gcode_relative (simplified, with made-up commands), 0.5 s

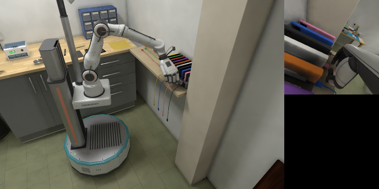R 672 -156 919, 18 3 -98, 22 -98 1, 9, tips 25 45 154, 25 89 157, 9 62 105, -14 57 94, -30 55 85. Base. Camera 232 -1282 1728, 14 78 -61, 98 -18 -1

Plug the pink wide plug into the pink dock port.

G91 G1 X0.0 Y-0.2 Z-1.6 A0.0 B0.0 C0.0 S1.6
M100 (thumb) -0.1 4.9 -0.5
M100 (index) 1.3 -5.0 -0.7
